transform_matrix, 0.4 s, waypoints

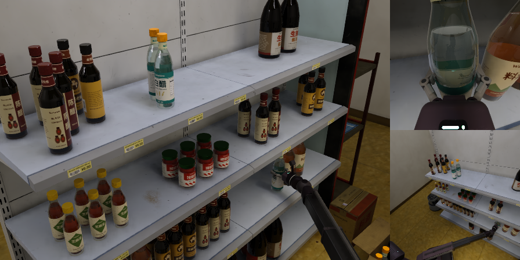R 220 -1059 134, 54 -84 -2, -84 -54 1, 63. Camera 645 664 1247, 1 -89 -45, -100 0 -1
matrix: 0.013 -0.844 0.536 0.220 -0.010 -0.536 -0.844 -1.059 1.000 0.006 -0.016 0.134; gripper: 0.063

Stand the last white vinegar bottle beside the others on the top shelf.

matrix: 0.014 -0.844 0.536 0.140 -0.009 -0.536 -0.844 -0.930 1.000 0.006 -0.015 0.139; gripper: 0.053
